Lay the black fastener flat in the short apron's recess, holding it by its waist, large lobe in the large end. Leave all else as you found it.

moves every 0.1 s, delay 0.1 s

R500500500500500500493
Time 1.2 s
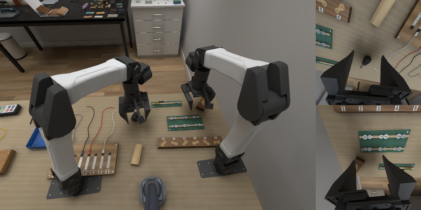C551 R548636354499600498401499489075 L478635336500600498401500490075

R493501504500508501500
R481503510500521502491
R471505518500534502500
R463507527499542502493
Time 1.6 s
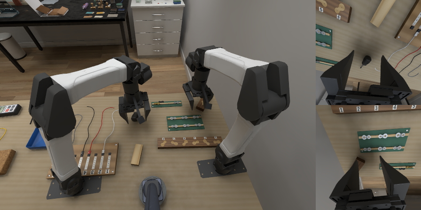C551 R547636355499600498400499496060 L478635336500600498401500490075

R458509532499546502500
R456509533499547502493
R457510532499548502500
R458510531498549502493
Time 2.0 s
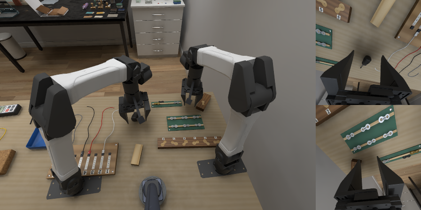C551 R537638362498600497406499533046 L478635336500600498401500490075

R459509531498549502500
R460508532497549502492
R460508531497549501500
R461508528496549500493
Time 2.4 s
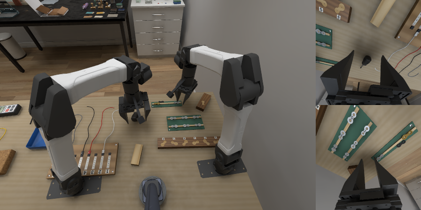C551 R527641370496600496427500568031 L478635336500600498401500490075

R461510528495549500500
R461512531496549501493
R462515531497548501500
R463518529496544501500
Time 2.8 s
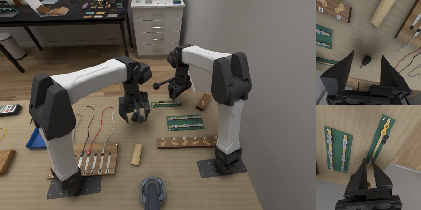C551 R517644378495600496460502592017 L478635336500600498401500490075

R464520525497537501500
R466520523497528501500
R472518517497520500500
R479514512497513500500
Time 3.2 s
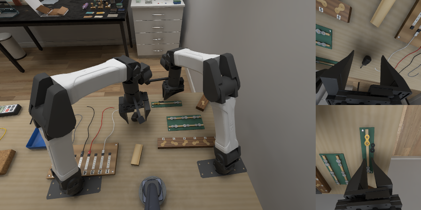C551 R509649383494600494491505599017 L478635336500600498401500490075

R486510507
hold
hold
hold
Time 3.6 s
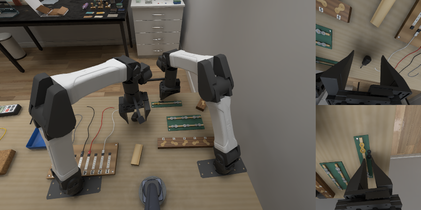C551 R506651385494600494498506600017 L478635336500600498401500490075

hold
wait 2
R494506504501501503500
R494509507502501504500
R494513505503501505500
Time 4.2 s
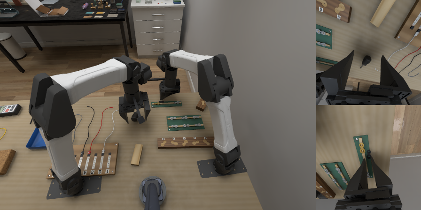C551 R505651386494600494499506600017 L478635336500600498401500490075

R496516501
R497514498500500503500
R496508499
hold
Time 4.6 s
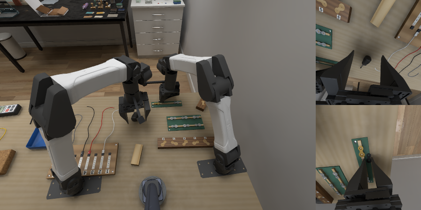C551 R505656386492600495499505600017 L478635336500600498401500490075

R496501501
hold
hold
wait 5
R500500497499500500500
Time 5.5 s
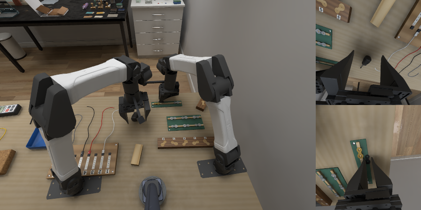C551 R504656387491600496499504600017 L478635336500600498401500490075

R502500496498500499500
R502506496497500498500
R502512496496500498500
R501515496496500497500
R501517497
R502516497496500498500
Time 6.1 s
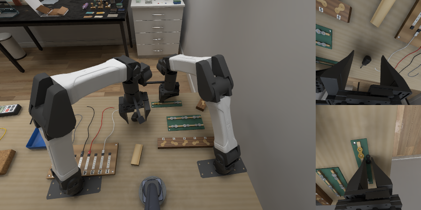C551 R505657386492600495499505600017 L478635336500600498401500490075

R502513498
R502511498497500498500
hold
hold
hold
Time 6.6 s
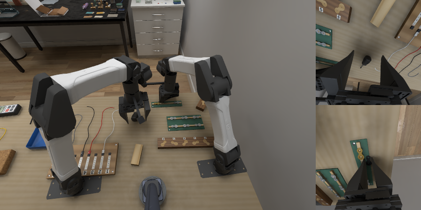C551 R505658386493600494499506600017 L478635336500600498401500490075

hold
hold
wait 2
R502510498497500498497
hold
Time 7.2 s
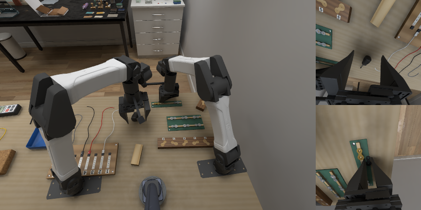C551 R505659386493600493499507600017 L478635336500600498401500490075

R502510498497500498497
hold
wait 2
R506494498498499498500
R510479499499498498500
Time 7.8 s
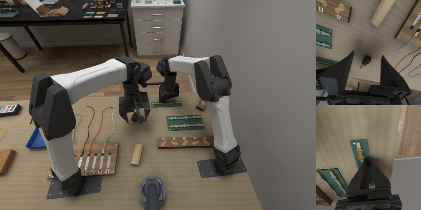C551 R505659386493600493499507600012 L478635336500600498401500490075

R511469502501495499500
R511463505503491500500
R516465500504483500500
R522469493504475500500
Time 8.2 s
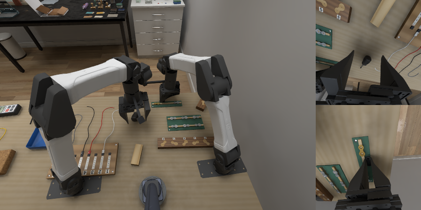C551 R507655386494599492497508600012 L478635336500600498401500490075

R531472488504467500500
R539473489505462501500
R548478491507459501500
R555484493507457501500
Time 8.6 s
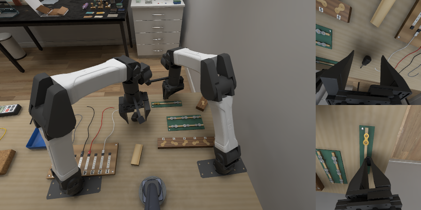C551 R512648385494600493475505597012 L478635336500600498401500490075

R558489491506455500500
R558492492506454499500
R557493492506454499500
R558492491506453499500
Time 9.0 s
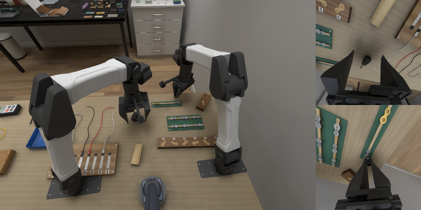C551 R528645384495600495444501583012 L478635336500600498401500490075

R558492493506453499500
R558493496507454499500
R557498497506457498500
R555503497506460498500
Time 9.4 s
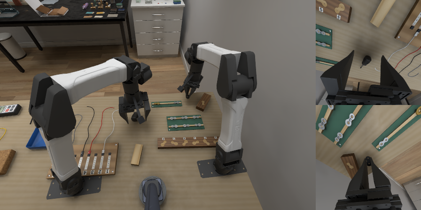C551 R543645382496600497418499557012 L478635336500600498401500490075

R549507495504467498500
R543509494503475498500
R534507494502483499500
R525504495502490499500
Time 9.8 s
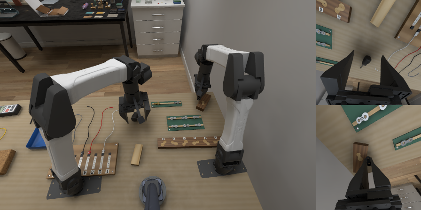C551 R557647380498600497405499531012 L478635336500600498401500490075

R516500498
R510497500
R506495501
hold
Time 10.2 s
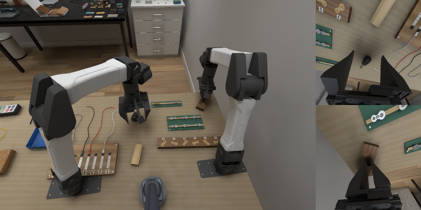C551 R563650378498600496403499524012 L478635336500600498401500490075

hold
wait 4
R505502502502498498500
R505509503
R505512502502498497500
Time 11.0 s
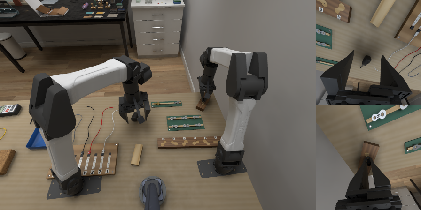C551 R563650379498600497403499523012 L478635336500600498401500490075

R505513500501499497500
R504511498
R504508498
R504506499500500498500
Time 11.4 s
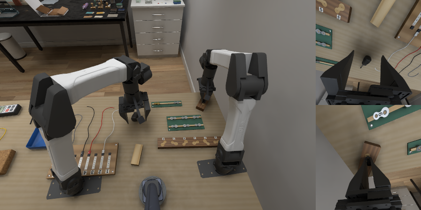C551 R563652379499600498402500522012 L478635336500600498401500490075

R503504499
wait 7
R502501500500502499500
R502499501500504500500
hold
R502499501
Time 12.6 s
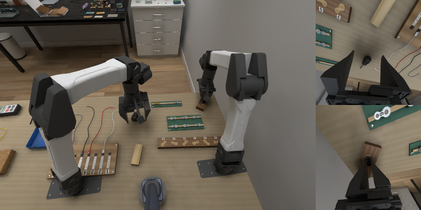C551 R564653379500600498403500522012 L478635336500600498401500490075

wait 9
R500499501501501500500
R499499500501500500500
R498499501500501500500
R498499501500502500500
hold
R500499501500501500500
hold
